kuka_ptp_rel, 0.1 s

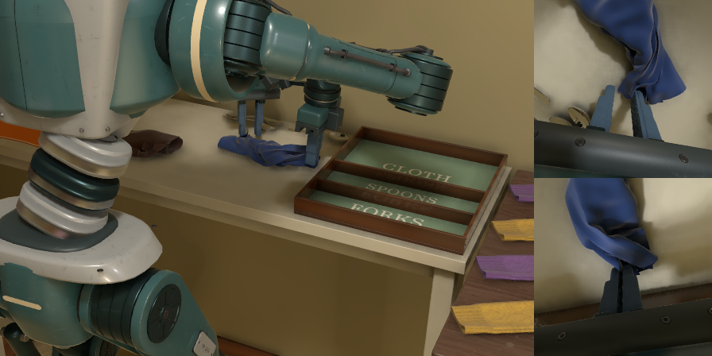R joints 61 46 -80 95 73 -76 -38, 462 -206 22, 0 10 -99, 100 -6 0, 2. L joints 74 -7 -94 45 82 -79 -91, 524 -47 27, -5 1 -100, -60 80 3, 22. Torso joints 377. Base. Camera -886 -650 719, 82 33 -46, 38 -93 1

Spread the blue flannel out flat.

R: GRIP(3.2)
L: PTP_REL {A1 0.35, A2 2.08, A3 0.62, A4 3.35, A5 -0.12, A6 0.41, A7 3.04}
